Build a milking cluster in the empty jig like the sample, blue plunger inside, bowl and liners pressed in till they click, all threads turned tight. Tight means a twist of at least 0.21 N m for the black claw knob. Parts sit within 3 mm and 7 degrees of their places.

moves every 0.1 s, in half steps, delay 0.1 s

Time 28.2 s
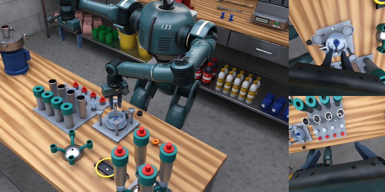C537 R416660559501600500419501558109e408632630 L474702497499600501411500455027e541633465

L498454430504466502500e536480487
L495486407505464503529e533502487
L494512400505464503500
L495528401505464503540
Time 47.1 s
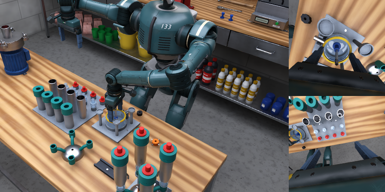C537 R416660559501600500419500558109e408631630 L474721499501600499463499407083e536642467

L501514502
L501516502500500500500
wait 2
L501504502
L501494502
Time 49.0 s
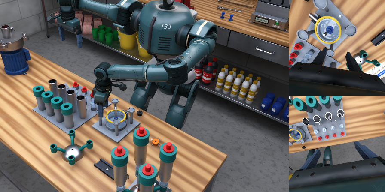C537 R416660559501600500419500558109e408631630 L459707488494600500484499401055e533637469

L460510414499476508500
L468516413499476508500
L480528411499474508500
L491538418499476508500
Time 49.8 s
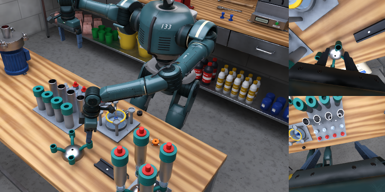C537 R416660559501600500419500558109e408631630 L448717457484599496518499402045e530647472

hold
hold
hold
L498518501
L498536501501500502500
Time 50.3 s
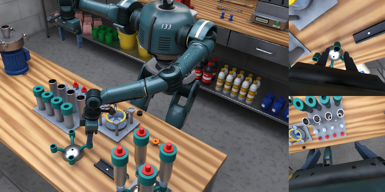C537 R416660559501600500419500558109e408631630 L449718456483598495520499402045e530648472

L498544501
L500540500
L501526502
hold
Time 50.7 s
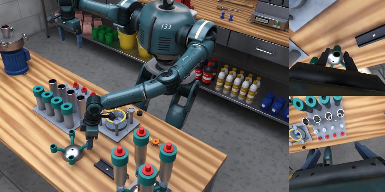C537 R416660559501600500419500558109e408631630 L449727456483598496520499402045e529653473

hold
L500500500500500500460
L499500498500500500460
L500500500500500500460
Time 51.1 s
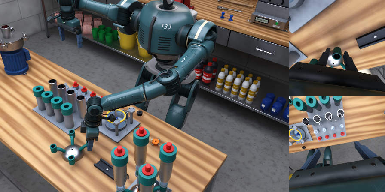C537 R416660559501600500419500558109e408631630 L448728456483598496520499402035e529653474

L501500502500500500465
hold
hold
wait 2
L501476502
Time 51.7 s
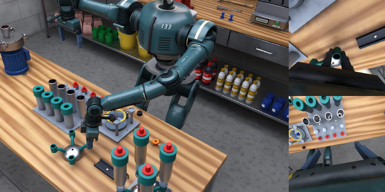C537 R416660559501600500419500558109e408631630 L449728456483598496520499402026e529653473

L508450507500502500500
L519426521
L536420538500502500500e551440464
L547422549e552436466
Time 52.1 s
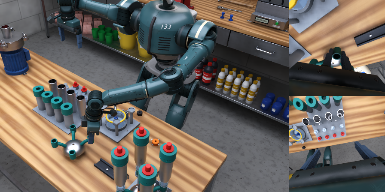C537 R416660559501600500419501558109e408632630 L452716460483598496519499402026e535643468

L555432556500502500500
L559440561
L563446565501502502500
L564450567501504502500
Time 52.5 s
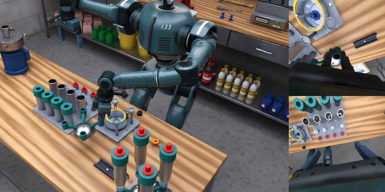C537 R416660559501600500419501558109e408632630 L464702472483598495518498402026e548633462

L565454568
L566460570502502499500
L568466571
L569474573501502502500
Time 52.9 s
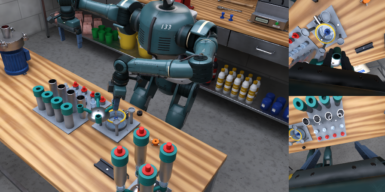C537 R416660559501600500419501558109e408632630 L478693487483599496516499401026e557627461

L566484570
L551506554500502500500e514492499
L530522535500502500500e504498499
L514518517e502506499
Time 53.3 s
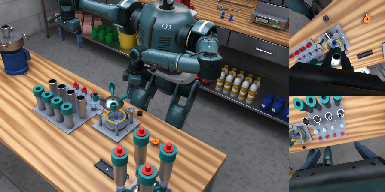C537 R416660559501600500419501558109e408631630 L490692499483598496515499401026e561625460

Le502506499
hold
hold
L498514501
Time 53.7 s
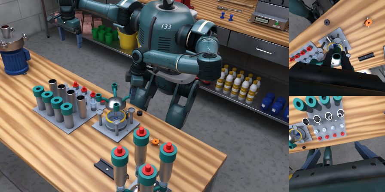C537 R416660559501600500419500558109e408631630 L492694501483598497514499401026e561626460

L498528501500502503500
L500536500
L499540498
L500538500
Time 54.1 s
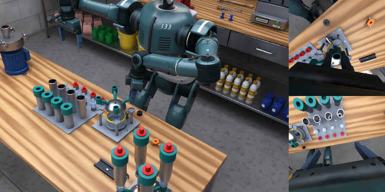C537 R416660559501600500419500558109e408631630 L492699501482598497513499401026e560629460

L498530501
L498516501
L500504500
hold
